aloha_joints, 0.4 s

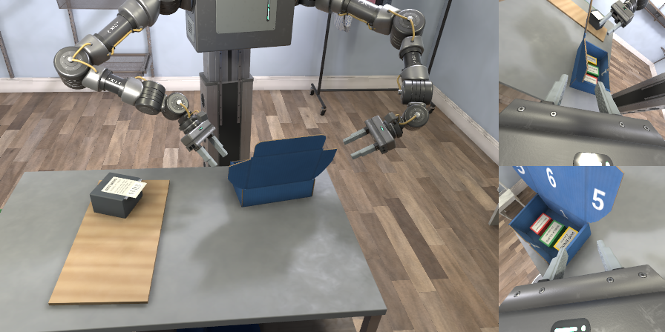R joints 44 58 -85 124 -15 -33 69, 440 -186 150, 49 53 -70, 71 -71 -3, 56. L joints 80 37 -119 65 -17 60 61, 570 209 200, -18 -85 -49, -96 5 26, 52. Torso joints 799. Base. Camera 1484 -458 876, -77 28 -57, 32 95 4
[1.392, 0.653, -2.074, 1.141, -0.299, 1.050, 1.066, 0.47, 0.764, 1.008, -1.479, 2.164, -0.264, -0.581, 1.205, 0.51, 0.799, 0.000, 0.000, 0.000]

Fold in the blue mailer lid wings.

[1.392, 0.654, -2.074, 1.142, -0.299, 1.049, 1.065, 0.47, 1.005, 0.978, -1.449, 1.667, -0.570, 0.384, 1.015, 0.51, 0.799, 0.000, 0.000, 0.000]
